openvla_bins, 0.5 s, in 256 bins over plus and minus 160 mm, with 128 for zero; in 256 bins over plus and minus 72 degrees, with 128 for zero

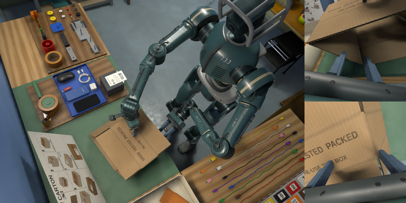R -118 120 1178, -12 47 87, -49 -79 36, 110. L 59 171 1254, -72 69 3, -44 -49 75, 44. Base. Camera 1268, 11 -48 -87

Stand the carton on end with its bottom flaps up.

175 87 124 118 123 133 109 121 114 130 120 124 130 102 128 128 128
